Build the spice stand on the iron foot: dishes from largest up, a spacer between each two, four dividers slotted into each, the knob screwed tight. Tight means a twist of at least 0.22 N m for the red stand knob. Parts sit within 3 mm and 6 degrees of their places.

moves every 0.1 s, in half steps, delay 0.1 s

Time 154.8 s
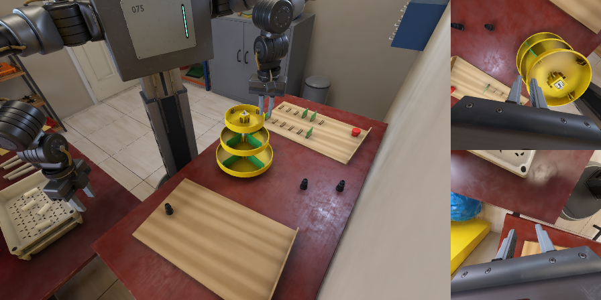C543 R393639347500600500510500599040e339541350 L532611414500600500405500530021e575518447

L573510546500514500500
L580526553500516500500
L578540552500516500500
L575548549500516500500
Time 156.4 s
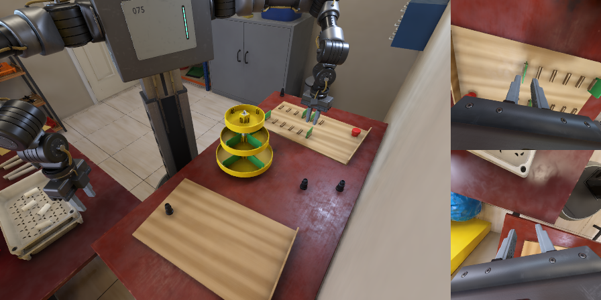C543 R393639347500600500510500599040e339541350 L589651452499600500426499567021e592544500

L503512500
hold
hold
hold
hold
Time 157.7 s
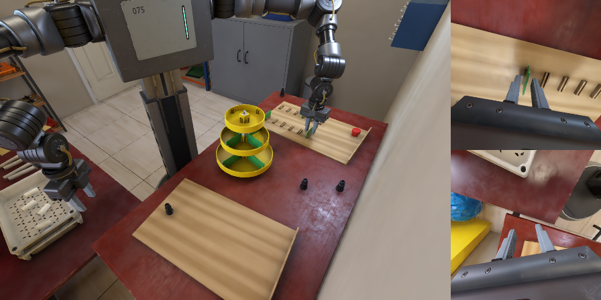C543 R393639347500600500510500599040e339541350 L589664452500600500426500567021e592552497

L500500500500500500478
hold
hold
hold
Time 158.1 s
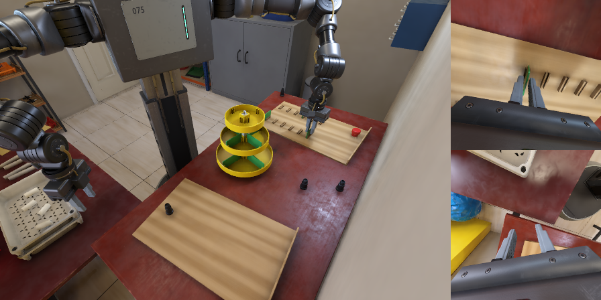C543 R393639347500600500510500599040e339541350 L589664452500600500426500567004e592552497

hold
hold
L500488500
L500472500
L493452497500504500500
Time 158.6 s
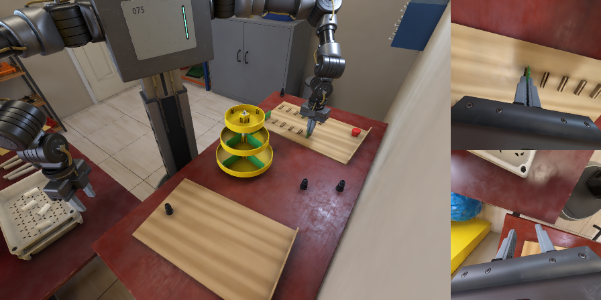C543 R393639347500600500510500599040e339541350 L589663452500600500426500567002e592551497

L487434492500510500500
L471424481502524499500
L455422468503538500500e502460479
L445426461503546500500e501460464
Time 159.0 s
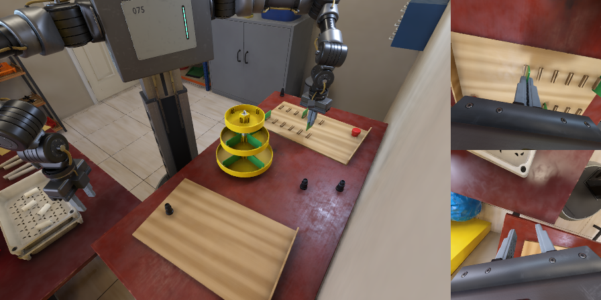C543 R393639347500600500510500599040e339541350 L586650450501600499432501574002e592545500

L439428457501548502500e499460458
L437428457500550500500e497462455
L437430457500552500500e494460447
L435432458503552500500
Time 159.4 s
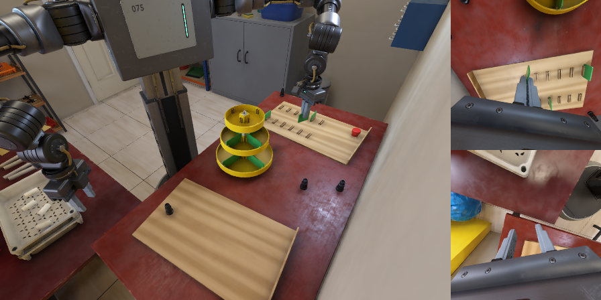C543 R393639347500600500510500599040e340541349 L574633441500600499462501593002e592537492

L436430455501552502500
L436434455500552500500e480442435
L433436455500552500500e473432428
L430438454501554502500e467436427
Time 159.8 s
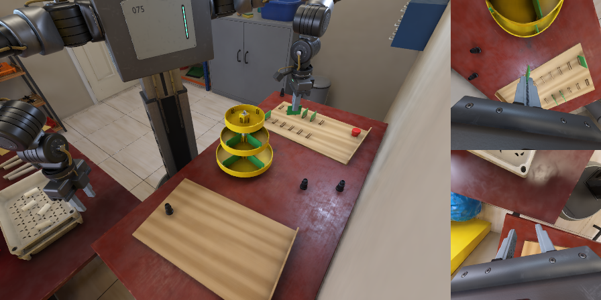C543 R393639347500600500510500599040e339541350 L560619431500600500501500600002e589526478

L424442454501556502500
L422452453500556500500
L417462454500554500500
L414476456500552500500
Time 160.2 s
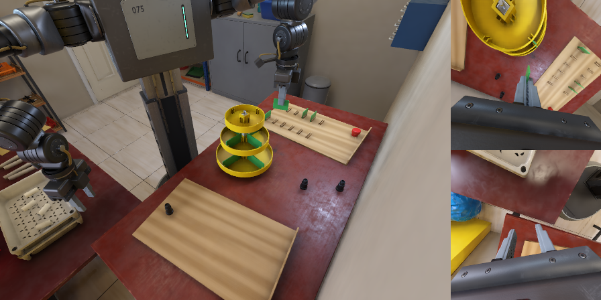C543 R393639347500600500510500599040e339541350 L543606421500600500542500591002e582514462

L415490461501550502500
L427502467501540502500
L442510475498530501500e458498446
L462514485498520501500
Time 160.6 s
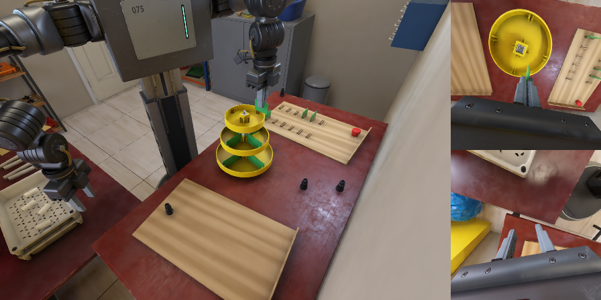C543 R393639347500600500510500599040e339541350 L526603412500600501571499570002e571511445

L480514492500510500500
L493510497500504500500
hold
hold
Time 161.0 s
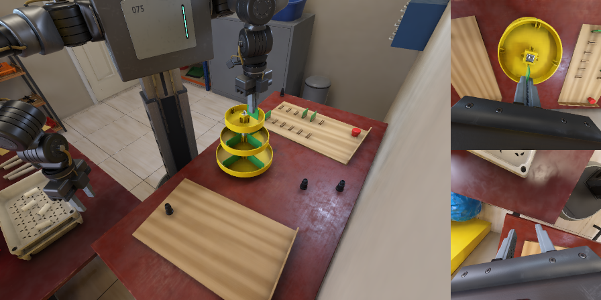C543 R393639347500600500510500599040e339541350 L520606410500600501578499562002e567512439

hold
hold
L500502500
L502504499498500501500
L502508499
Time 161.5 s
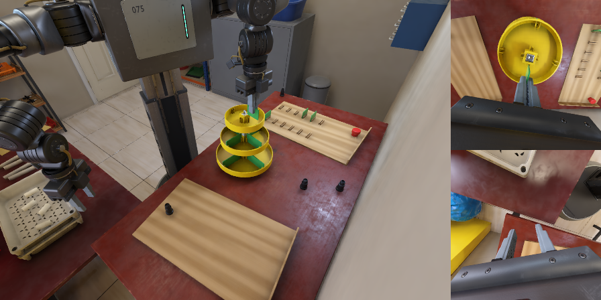C543 R393639347500600500510500599040e339541350 L520606410500600500578499562002e567512439

L503510500
L500510500
L500510500
L500512500
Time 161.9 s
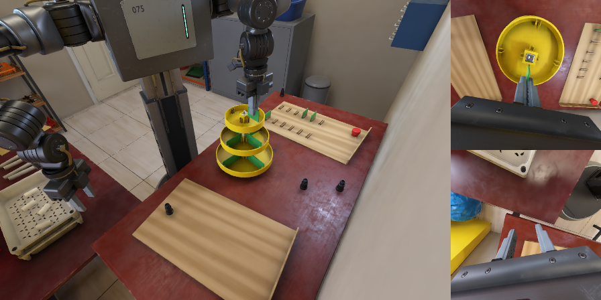C543 R393639347500600500510500599040e339541350 L521608410500600500578500562002e568514439

L500512500
L500510500
L500510500
L500510500
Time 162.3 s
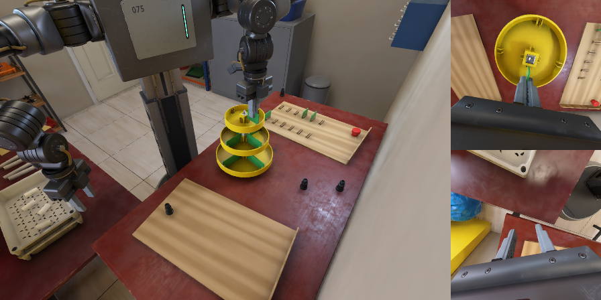C543 R393639347500600500510500599040e339541350 L520611410500600500578500562002e568516438

L500510500
L501510502
L501510502
L500510500
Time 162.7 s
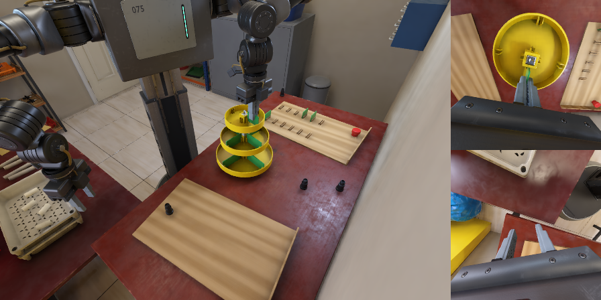C543 R393639347500600500510500599040e339541350 L520613410500600500578500562002e568518438

L500508500
L500506500500500500514
hold
hold
